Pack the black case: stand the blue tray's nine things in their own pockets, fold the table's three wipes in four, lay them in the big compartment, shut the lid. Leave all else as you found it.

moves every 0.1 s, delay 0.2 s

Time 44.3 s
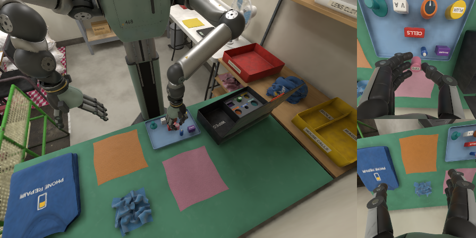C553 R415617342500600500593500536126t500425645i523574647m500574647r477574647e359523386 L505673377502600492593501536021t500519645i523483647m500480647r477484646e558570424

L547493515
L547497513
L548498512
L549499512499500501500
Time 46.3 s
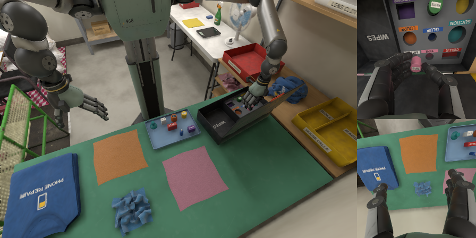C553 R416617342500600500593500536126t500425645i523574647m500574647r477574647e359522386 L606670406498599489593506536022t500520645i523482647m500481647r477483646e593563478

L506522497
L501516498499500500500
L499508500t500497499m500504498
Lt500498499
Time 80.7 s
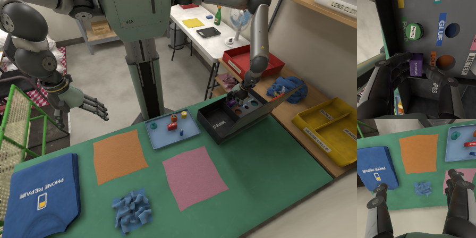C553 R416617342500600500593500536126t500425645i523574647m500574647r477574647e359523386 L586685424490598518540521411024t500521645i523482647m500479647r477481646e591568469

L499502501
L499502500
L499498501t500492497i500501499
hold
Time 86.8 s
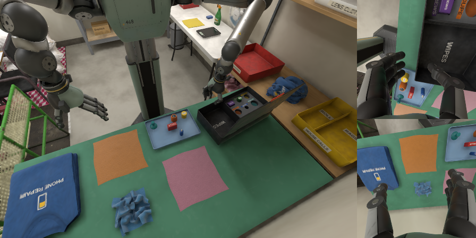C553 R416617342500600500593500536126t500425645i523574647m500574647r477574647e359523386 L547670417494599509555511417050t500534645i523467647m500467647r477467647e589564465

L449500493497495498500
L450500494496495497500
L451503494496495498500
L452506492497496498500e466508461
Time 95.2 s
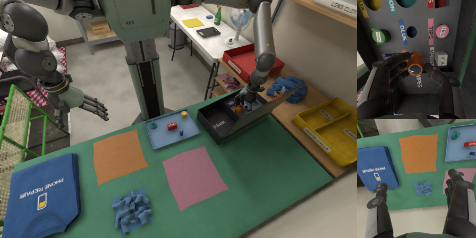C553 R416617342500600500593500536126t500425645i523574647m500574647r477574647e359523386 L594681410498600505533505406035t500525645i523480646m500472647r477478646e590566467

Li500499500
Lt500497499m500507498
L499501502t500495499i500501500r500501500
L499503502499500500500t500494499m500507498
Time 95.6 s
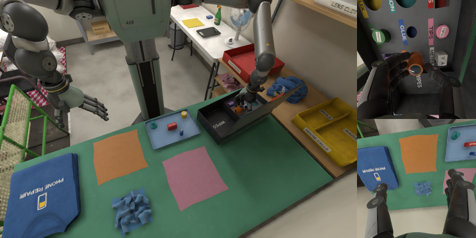C553 R416617342500600500593500536126t500425645i523574647m500574647r477574647e359523386 L594681410498600505533505406036t500526645i523479646m500473647r477477646e590566467

L499504502498500500500m500507498
L499504502498500500500
hold
L499500501t500496499m500506499
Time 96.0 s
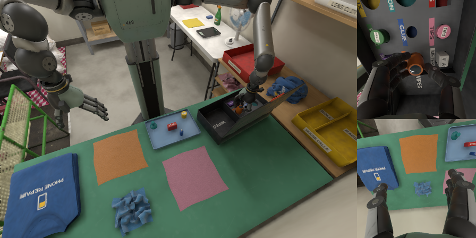C553 R416617342500600500593500536126t500425645i523574647m500574647r477574647e359523386 L594682410498600503533504406035t500526645i523479646m500473647r477478646e590567468

hold
Lt500497499i500499500r500499500
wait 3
Lt500496499m500507498
L498499501i500501500r500501500
Lt500495499
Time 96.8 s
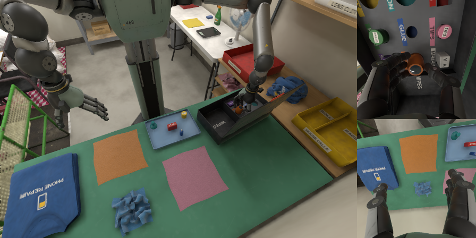C553 R416617342500600500593500536126t500425645i523574647m500574647r477574647e359523386 L594683410498600503533503406036t500526645i523479646m500473647r477477646e590567468

hold
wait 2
L500500501499500499500
L500502501
L499503501t500496499i500499500m500506499r500499500
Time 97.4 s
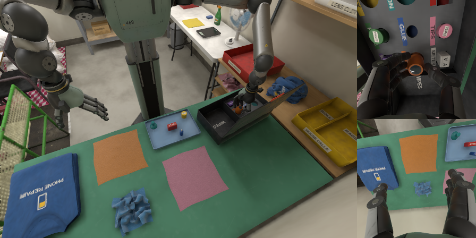C553 R416617342500600500593500536126t500425645i523574647m500574647r477574647e359523386 L594683410499600503533503406035t500526645i523480646m500473647r477478646e590567468

L499502500
L500502500
L500503501m500507498
L499503501
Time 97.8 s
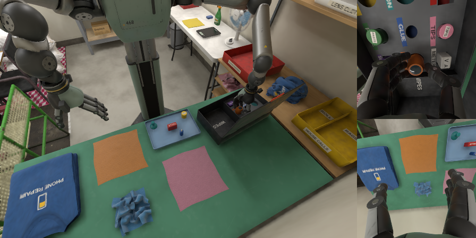C553 R416617342500600500593500536126t500425645i523574647m500574647r477574647e359523386 L594684410499600502533502406036t500526645i523479646m500473647r477477646e590568468

L499502501i500501500r500501500
L499502501t500495499
L499502501
L499501501
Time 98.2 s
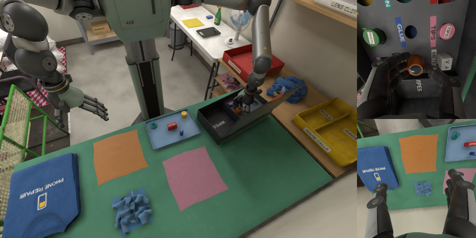C553 R416617342500600500593500536126t500425645i523574647m500574647r477574647e359523386 L594686410499600502533502406035t500526645i523479646m500473647r477478646e590569468

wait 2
Lt500496499m500506499
Lt500498500m500503500
Lt500501500m500499500
Li500499500r500499500
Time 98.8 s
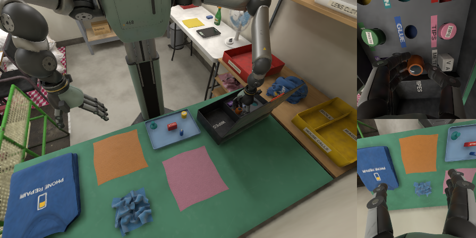C553 R416617342500600500593500536126t500425645i523574647m500574647r477574647e359523386 L594687410499600502533502406035t500526645i523480646m500473647r477478646e590569468

Lt500501500
Lt500501500i500498500m500499500r500498500
Lt500502500i500497500m500498500r500497500
Lt500505500i500493500m500495500r500493500
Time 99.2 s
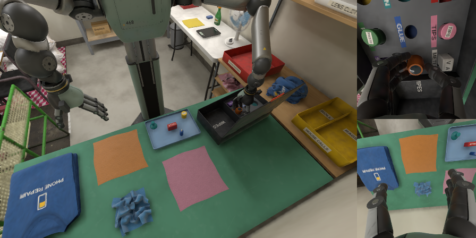C553 R416617342500600500593500536126t500425645i523574647m500574647r477574647e359523386 L594687410499600502533502406038t500527645i523479646m500471647r477478646e590569468

Li500492500m500496499
Lm500498499r500495500
Lm500501499
Lm500502500
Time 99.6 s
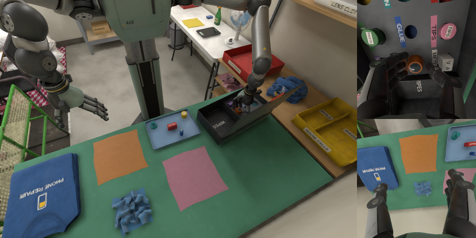C553 R416617342500600500593500536126t500425645i523574647m500574647r477574647e359523386 L594687410499600502533502406046t500531645i523472646m500468647r477472646e590569468

hold
hold
L500487501t500497499i500502500r500502500
L499474501t500499499i500499500r500499500
L495465500t500495499i500502500m500502500r500502500
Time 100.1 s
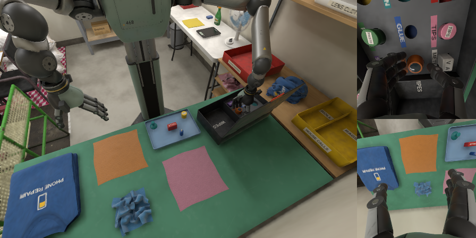C553 R416617342500600500593500536126t500425645i523574647m500574647r477574647e359523386 L594685410499600502533502406045t500532645i523470646m500470646r477470646e590568468

L489463500t500499500i500501500m500501500r500501500
L476472498498500499500i500500501m500500501r500500501
L464485496495500499500t500495499i500503500m500503500r500503500e501492503
L455494495495499498500t500499500i500501500m500501500r500501500
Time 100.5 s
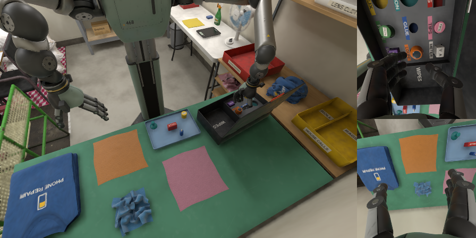C553 R416617342500600500593500536126t500425645i523574647m500574647r477574647e359523386 L591672410500600501533501406041t500529645i523471646m500471646r477471646e591563472

L450499494495499498500t500498500
L448501494494500499500t500501501i500501500m500501500r500501500
L449500495494499499500
L449500495494499498500e491502476
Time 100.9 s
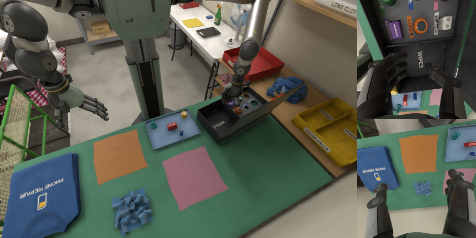C553 R416617342500600501593500536126t500425645i523574647m500574647r477574647e359522385 L571670406503600493534492406038t500528644i523472646m500472646r477472647e591561472

L449500495494500498500
L449499494494500498500
L448499493495499499500
L448501494495499499500
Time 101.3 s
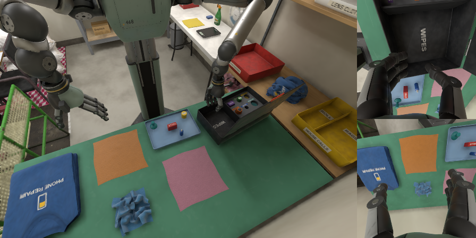C553 R416617342500600500593500536126t500425645i523574647m500574647r477574647e359523386 L549670402506599484534483408038t500528645i523473646m500473646r477473647e588563463

L449501494494499498500e473505458
L450500495494499498500
L450500495494500498500
L451503494495500498500
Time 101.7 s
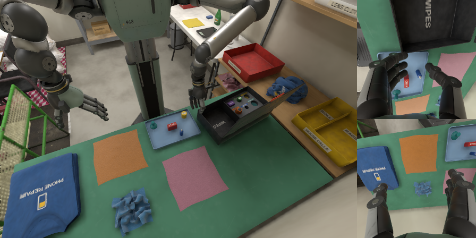C553 R416617342500600500593500536126t500425645i523574647m500574647r477574647e359523386 L527670398509597476535475410038t500528645i523473646m500473647r477473647e579565446

L452508493496499499500
L455515490497500499500e455515467
L459521489
L466523490
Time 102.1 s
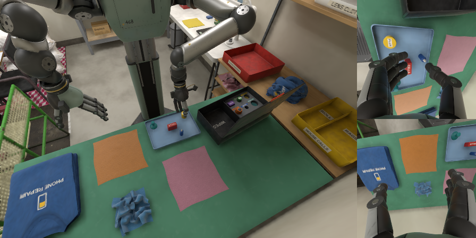C553 R415617342500600500593500536126t500425645i523574647m500574647r477574647e359523386 L505673394512595470535468412038t500528645i523473646m500473647r477473647e563570428

L473523492
L486521497
L496517500
L501509501
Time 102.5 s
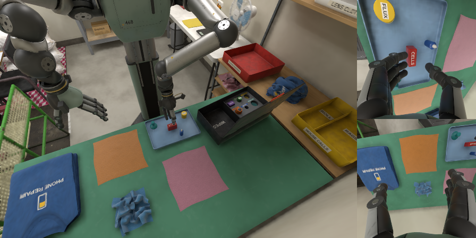C553 R415617342500600500593500536126t500425645i523574647m500574647r477574647e359523386 L491684389513595470534467412038t500528645i523473646m500473647r477473647e547579418

hold
hold
hold
hold
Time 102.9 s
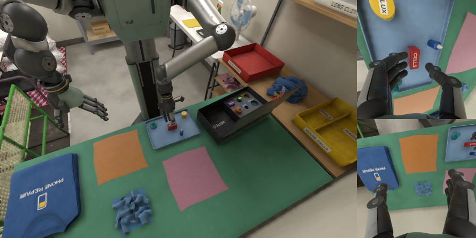C553 R416617342500600500593500536126t500425645i523574647m500574647r477574647e359523386 L491687389512594470534467412038t500528645i523473646m500473647r477473647e545582418

hold
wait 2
L502501501
L502503501
L502504502500499501500
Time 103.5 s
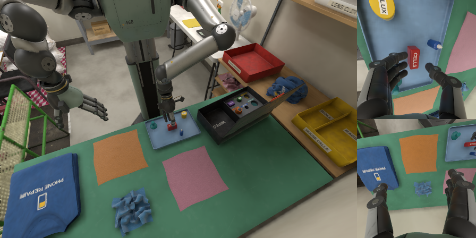C553 R415617342500600500593500536126t500425645i523574647m500574647r477574647e359523386 L491687389512594470534467412038t500528645i523473646m500473647r477473647e545582418

L502504502
L502505502
L501505501
L501505501
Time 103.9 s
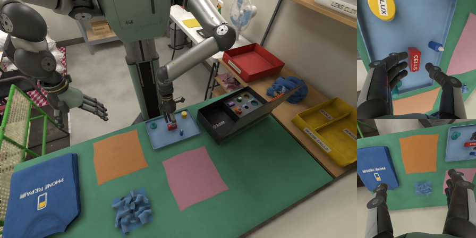C553 R415617342500600500593500536126t500425645i523574647m500574647r477574647e359523386 L492689389512595470535468412038t500528645i523473646m500473647r477473647e546583419

L501505501499499500500
L501505502
L501504502
L501505501
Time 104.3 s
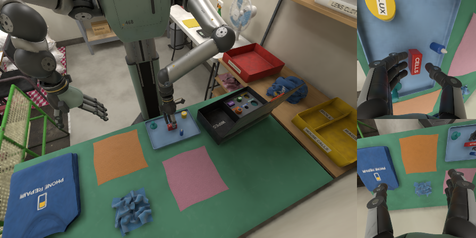C553 R415617342500600500593500536126t500425645i523574647m500574647r477574647e359523386 L492692389512594469536467413038t500528645i523473646m500473647r477473647e546585420

L501505501
L500505502
L500504501
L500502501
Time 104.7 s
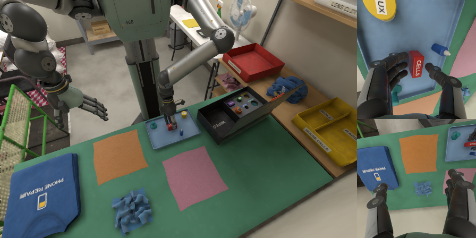C553 R415617342500600500593500536126t500425645i523574647m500574647r477574647e359523386 L492694389512594469536467413038t500528645i523473646m500473647r477473647e546586420

L501500501
hold
hold
hold
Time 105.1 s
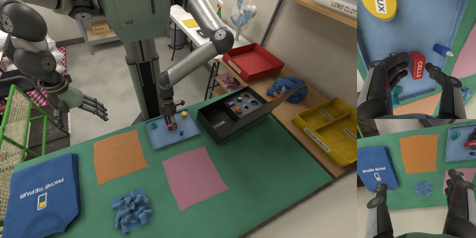C553 R415617342500600500593500536126t500425645i523574647m500574647r477574647e359523386 L492696389512594469536467413038t500528645i523473646m500473647r477473647e545587420

Lt500496500i500503500m500503500r500503500
Lt500494500i500507500m500507500r500507500
Li500510500m500510500
Lt500494500i500505500m500505500
Lt500494500i500505500m500505500r500505500
Lt500495498i500501499m500501499r500502499
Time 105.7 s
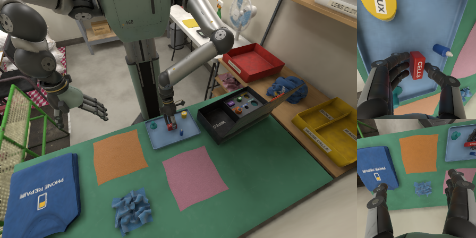C553 R415617342500600500593500536126t500425645i523574647m500574647r477574647e359523386 L492695389512594469536467413027t500524645i523480647m500480647r477479647e545587420

Lt500489496i500506498m500505498r500505498
Lt500482493i500509497m500509497r500508497
Lt500485494
Lt500485494i500510497m500510497r500509497
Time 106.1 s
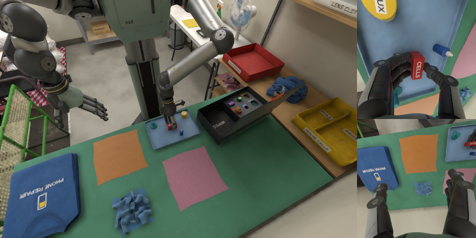C553 R415617342500600500593500536126t500425645i523574647m500574647r477574647e359523386 L492695389512594469536467413022t500520645i523481646m500481646r477480646e545587420

Lt500486495
hold
Lt500487495
L500493501
L500482501m500509497
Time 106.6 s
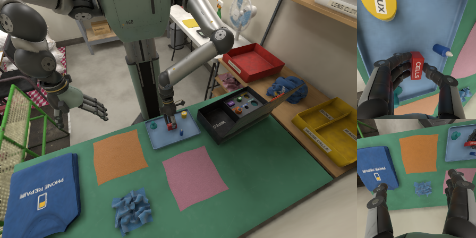C553 R415617342500600500593500536126t500425645i523574647m500574647r477574647e359523386 L492695389512594469536467413020t500519644i523482646m500481646r477481646e545587420

L502470502e505479497
L505461503e508471497
L512460505e515473502
L524467510500498500500e525479510
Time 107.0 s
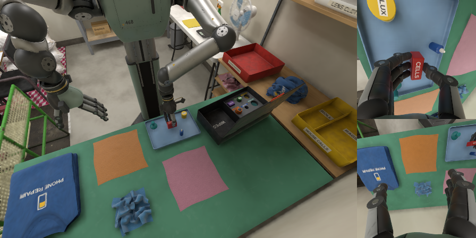C553 R415617342500600500593500536126t500425645i523574647m500574647r477574647e359523386 L493686389512594469536467413020t500519644i523482646m500481646r477481646e548579419

L535474513500497500500e532481517
L541479514499497500500e536483523
L544485513499497499500e538486526
L547491512e539490533
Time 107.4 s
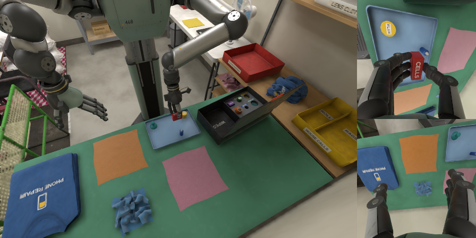C553 R415617342500600501593500536126t500425645i523574647m500574647r477574647e359523386 L502673393513594469538467414020t500519644i523482646m500481646r477481646e557572424

L548495510500498500500e541492539
L548498509e538494543
L549499508500499500500
L548500508500499500500
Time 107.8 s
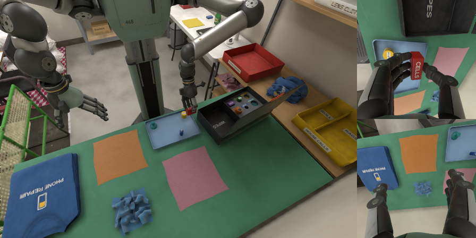C553 R415617342500600501593500536126t500425645i523574647m500574647r477574647e359523386 L522669398514594469541466415020t500519644i523482646m500481646r477481646e574567438

L549499509499498499500
L549499509
L549499508499499500500e518497546
Re502501498 L548499508e514496543
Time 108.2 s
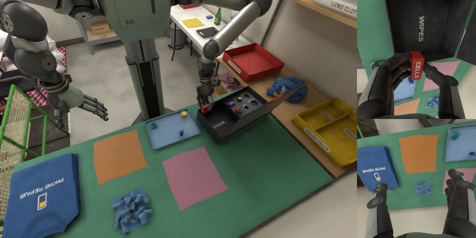C553 R416617342500600500593500536126t500425645i523574647m500574647r477574647e359523386 L546669403516594468543465417020t500519644i523482646m500481646r477481646e589565466

L548499508500498500500
L549499508
L549501509500499500500
L547498507499499500500
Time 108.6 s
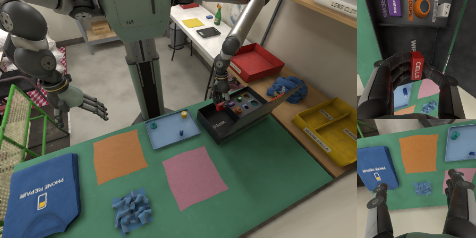C553 R416617342500600500593500536126t500425645i523574647m500574647r477574647e359523386 L565669406516593468544464418020t500519644i523482646m500481646r477481646e593564480

L548498507499498499500
L548499508499498499500
L547499508
L548499508499499500500t500488496
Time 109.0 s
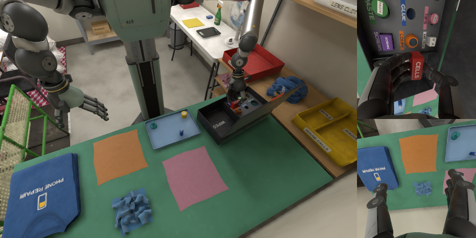C553 R416617342500600500593500536126t500425645i523574647m500574647r477574647e359523386 L587669410517593468546464419020t500519644i523482646m500481646r477481646e594565495

L547499507499498499500e500498507
L548499508
L546499507
L545501508500498500500
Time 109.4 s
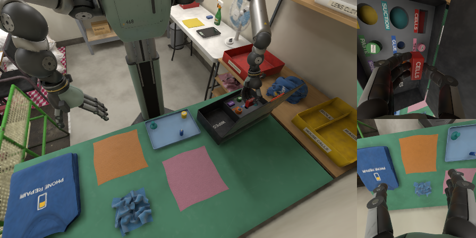C553 R416617342500600500593500536126t500425645i523574647m500574647r477574647e359523386 L608669414518593468547463420021t500519644i523482646m500481646r477481646e594565502

L537507504
L523518500
L510523498
L502520497
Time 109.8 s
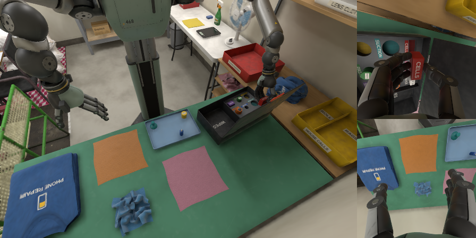C553 R416617342500600500593500536126t500425645i523574647m500574647r477574647e359523386 L627671417518593468549463421021t500520644i523482646m500481646r477481646e594566502

L499513499
hold
hold
L499498501
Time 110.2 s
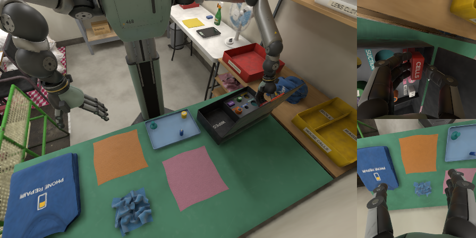C553 R416617342500600500593500536126t500425645i523574647m500574647r477574647e359523386 L631680416518593468549463421021t500520644i523482646m500481646r477481646e594569496

hold
L499500500
L499502499
L499504499501499499500
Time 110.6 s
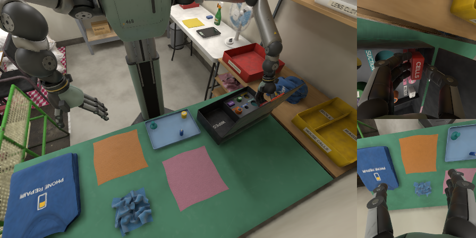C553 R416617342500600500593500536126t500425645i523574647m500574647r477574647e359523386 L631680416519593468549463421021t500520644i523482646m500481646r477481646e594569496

L498505500
L498503500501499500500
hold
hold
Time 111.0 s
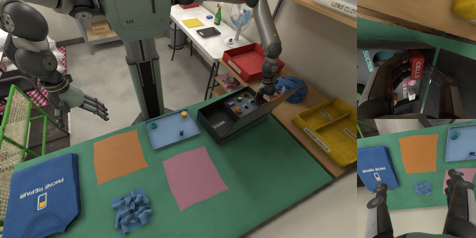C553 R416617342500600500593500536126t500425645i523574647m500574647r477574647e359523386 L631682415520593469549463421021t500520644i523482646m500481646r477481646e594570494

L499499501
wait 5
L498498501
hold
hold
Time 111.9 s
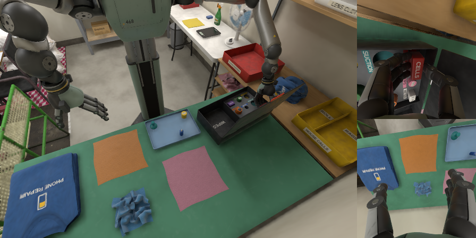C553 R416617342500600500593500536126t500425645i523574647m500574647r477574647e359523386 L631683415519593470550464421021t500520644i523482646m500481646r477481646e594570493

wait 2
L499500501501500499500
L499502501t500489496
L499502500
L499502500
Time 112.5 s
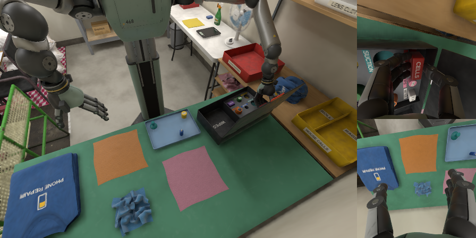C553 R416617342500600500593500536126t500425645i523574647m500574647r477574647e359523386 L630683415520593470550464421021t500520644i523482646m500481646r477481646e594570493

L499502501
L499502501
L499502501
hold
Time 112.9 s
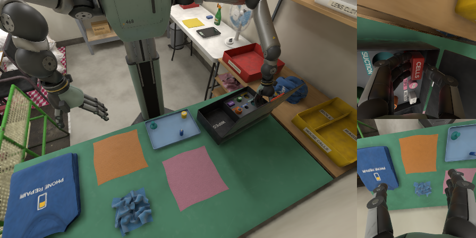C553 R416617342500600500593500536126t500425645i523574647m500574647r477574647e359523386 L630685415520593471550464421021t500520644i523482646m500482646r477481646e594570492

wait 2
L499499501
hold
L499500500
L499500500
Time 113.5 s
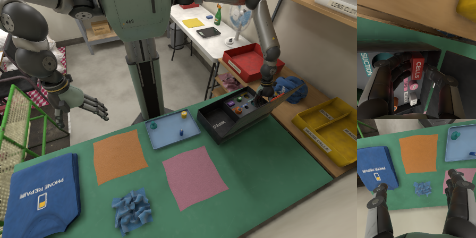C553 R416617342500600500593500536126t500425645i523574647m500574647r477574647e359523386 L630686415520593470550464421021t500520644i523482646m500482646r477481646e594571492

hold
L499499501
hold
hold
hold
